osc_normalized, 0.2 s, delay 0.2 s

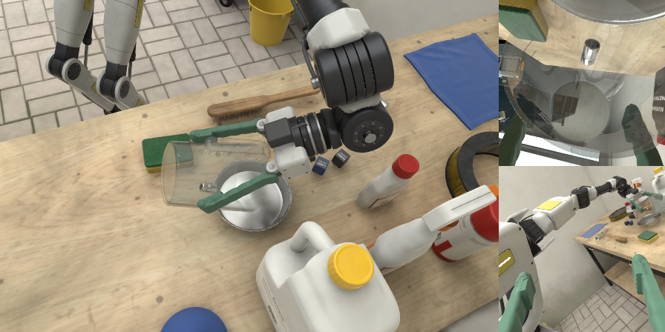R 484 -55 311, -41 91 -7, 85 36 -38, 124. L 564 677 150, 47 -78 -41, 85 52 0, 108. Camera 813 796 655, -49 -9 -87, -36 93 10

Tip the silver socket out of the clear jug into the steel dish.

[0.000, 0.000, 0.000, 0.000, 0.000, 0.000, -1.00, -0.006, 0.010, 0.008, -0.035, -0.020, -0.001, -0.58]
